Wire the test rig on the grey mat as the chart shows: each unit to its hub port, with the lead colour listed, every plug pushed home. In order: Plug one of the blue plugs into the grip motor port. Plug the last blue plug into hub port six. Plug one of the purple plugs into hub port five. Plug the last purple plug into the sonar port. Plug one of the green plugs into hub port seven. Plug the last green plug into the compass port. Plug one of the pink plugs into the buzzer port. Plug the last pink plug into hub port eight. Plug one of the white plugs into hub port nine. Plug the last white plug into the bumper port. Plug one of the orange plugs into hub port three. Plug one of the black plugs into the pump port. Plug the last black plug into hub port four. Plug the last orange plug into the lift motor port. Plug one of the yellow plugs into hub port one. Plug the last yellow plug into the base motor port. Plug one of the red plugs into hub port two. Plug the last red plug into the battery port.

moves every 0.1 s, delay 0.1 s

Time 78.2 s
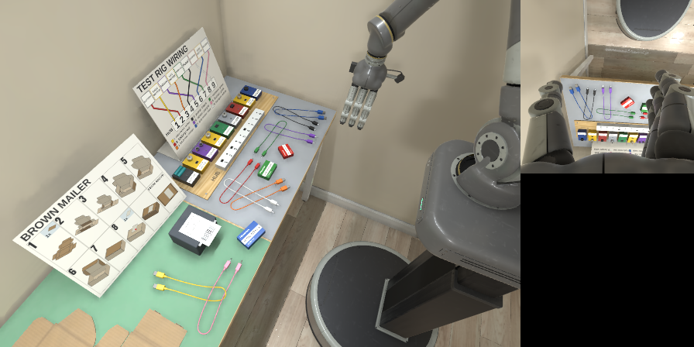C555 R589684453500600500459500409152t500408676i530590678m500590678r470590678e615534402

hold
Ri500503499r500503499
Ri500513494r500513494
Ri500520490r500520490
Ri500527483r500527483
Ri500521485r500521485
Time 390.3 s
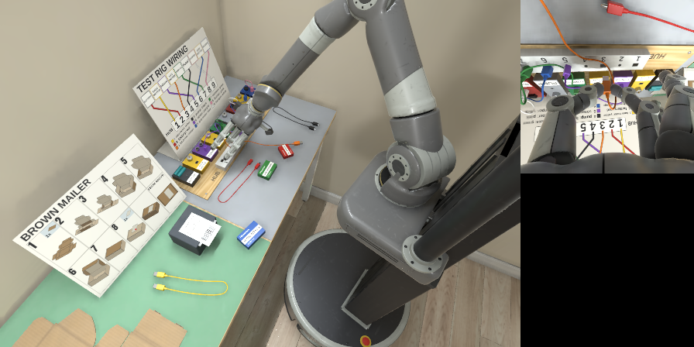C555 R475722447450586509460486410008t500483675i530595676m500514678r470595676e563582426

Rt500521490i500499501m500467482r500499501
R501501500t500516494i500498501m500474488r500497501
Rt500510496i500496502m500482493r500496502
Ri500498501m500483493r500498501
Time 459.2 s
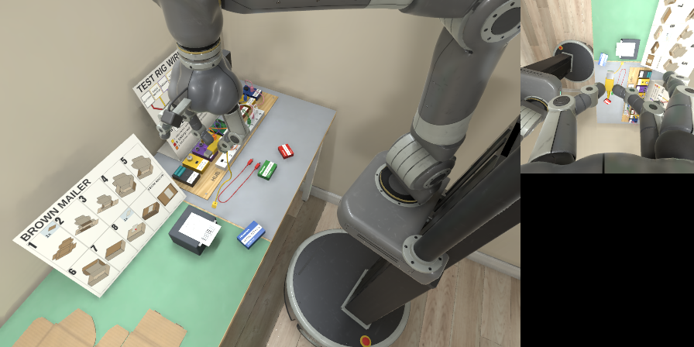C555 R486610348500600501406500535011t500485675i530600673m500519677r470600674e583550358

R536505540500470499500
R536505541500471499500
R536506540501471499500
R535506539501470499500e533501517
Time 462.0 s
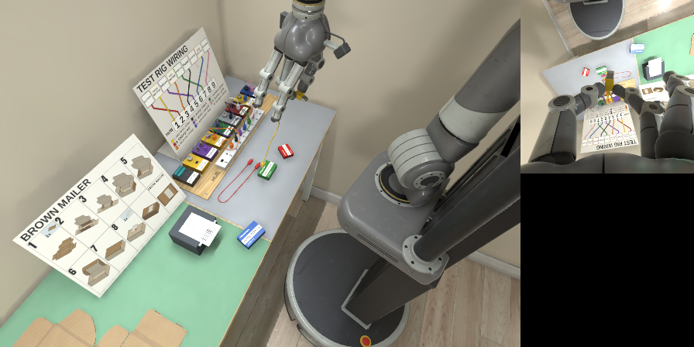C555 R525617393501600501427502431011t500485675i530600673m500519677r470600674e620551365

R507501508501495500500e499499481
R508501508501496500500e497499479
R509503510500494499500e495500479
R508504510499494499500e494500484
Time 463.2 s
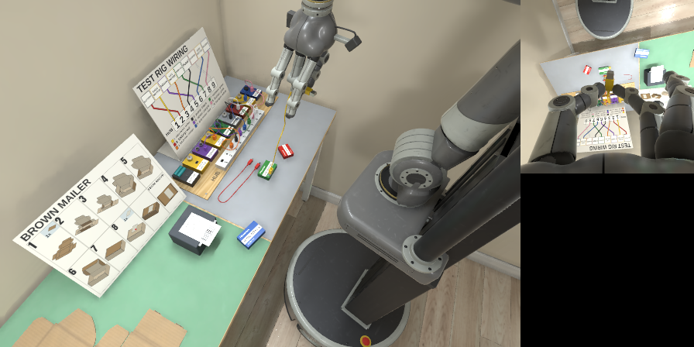C555 R530618398501600501436502423011t500485675i530600673m500519677r470600674e618551354

hold
hold
hold
hold
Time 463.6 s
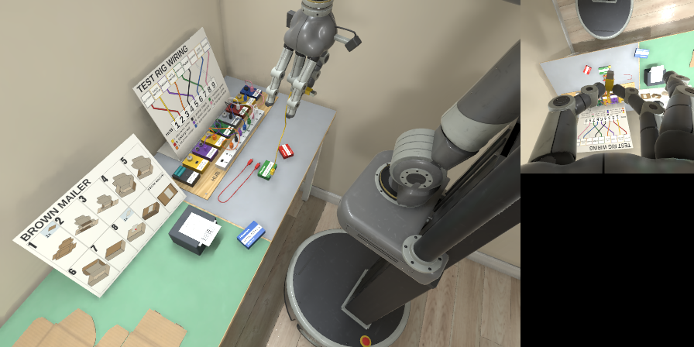C555 R530618398501600501436502423011t500485675i530600673m500519677r470600674e618551354

hold
hold
hold
hold
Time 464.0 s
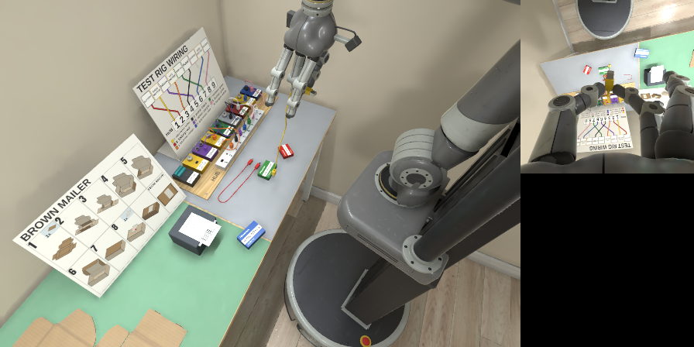C555 R530618398501600501436502423011t500485675i530600673m500519677r470600674e618551354

hold
hold
hold
hold
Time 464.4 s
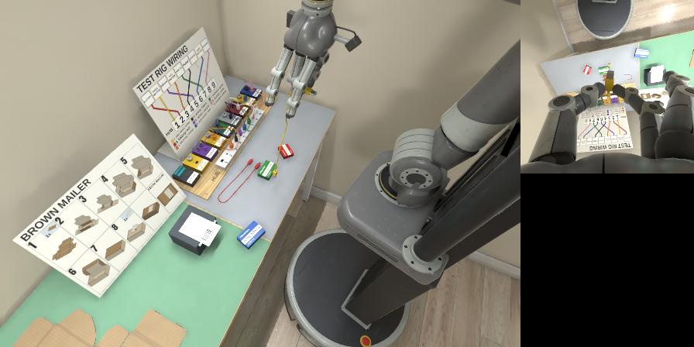C555 R530618398501600501436502423011t500485675i530600673m500519677r470600674e618551354

hold
hold
hold
hold
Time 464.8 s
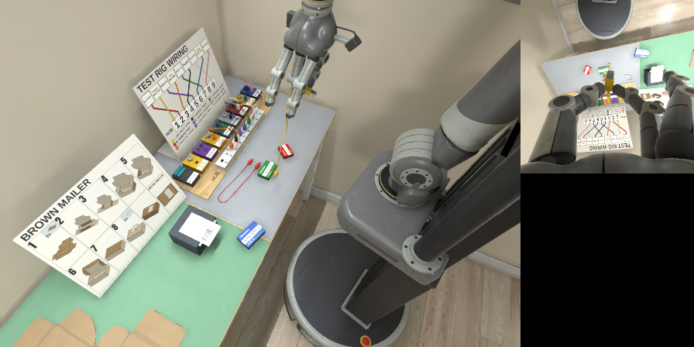C555 R530618398501600501436502423011t500485675i530600673m500519677r470600674e618551354

hold
hold
hold
hold
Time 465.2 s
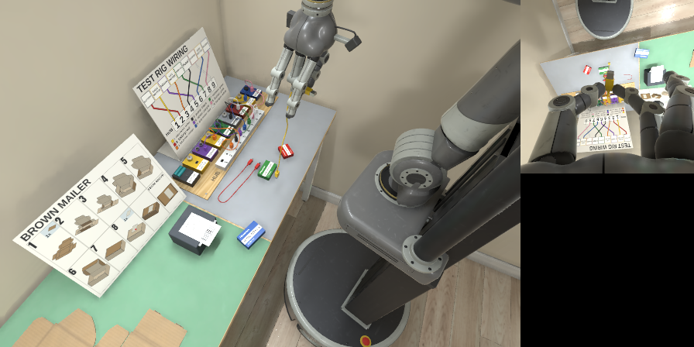C555 R530618398501600501436502423011t500485675i530600673m500519677r470600674e618551354

hold
hold
hold
hold
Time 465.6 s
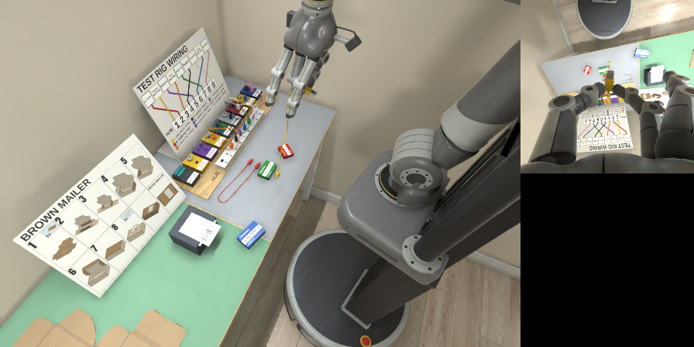C555 R530618398501600501436502423011t500485675i530600673m500519677r470600674e618551354

hold
hold
hold
hold
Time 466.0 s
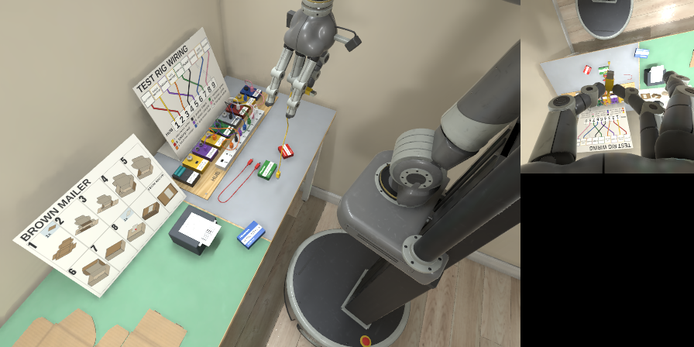C555 R530618398501600501436502423011t500485675i530600673m500519677r470600674e618551354

hold
hold
hold
hold
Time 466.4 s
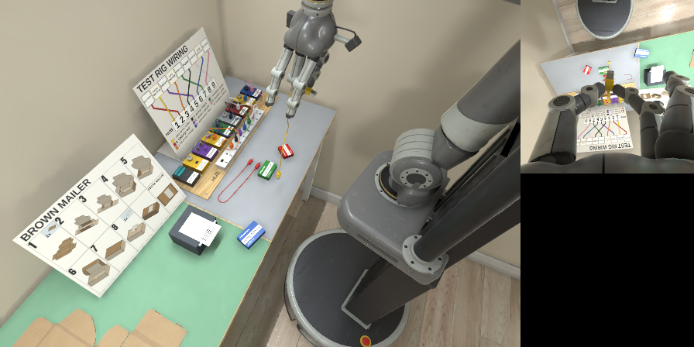C555 R530618398501600501436502423011t500485675i530600673m500519677r470600674e618551354

R505503510500496500500e498500496
R510506519500491500500e497500493
R512507522499489501500
R513507522499489501500
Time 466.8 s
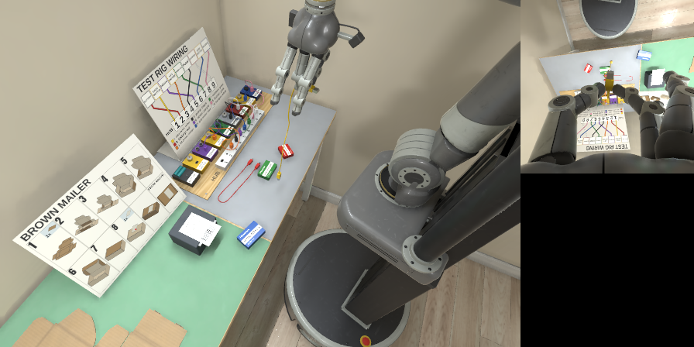C555 R533620405501600500445501417011t500485675i530600673m500519677r470600674e617551353

R513508522500490500500
R512507522500490500500
R513507520500490500500
R514507519501491500500
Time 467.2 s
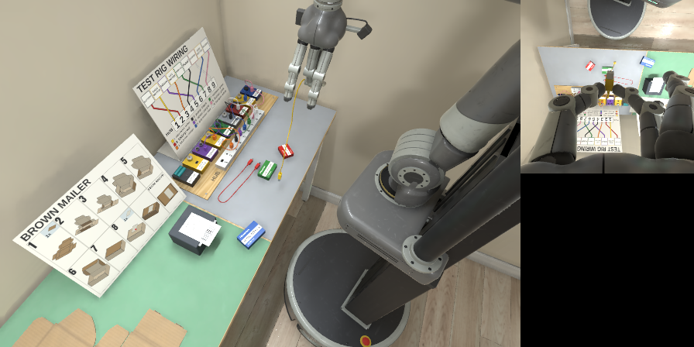C555 R539624414500600500459500409011t500485675i530600673m500519677r470600674e617551354

R515507517501492500500
R516506515500493500500
R516506514500494500500
R516506514500494500500
